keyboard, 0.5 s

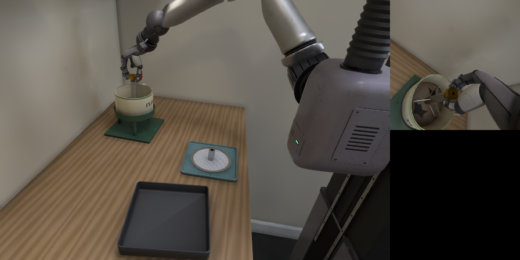R -189 295 801, 2 100 0, -91 2 42, 23, tips 13 22 104, 20 57 105, 5 58 105, -8 34 49. Base. Camera 1359, 4 52 85, 100 -7 0

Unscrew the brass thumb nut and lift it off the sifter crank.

> d1 r3 w1 q57 x15 ring 0 1 -1
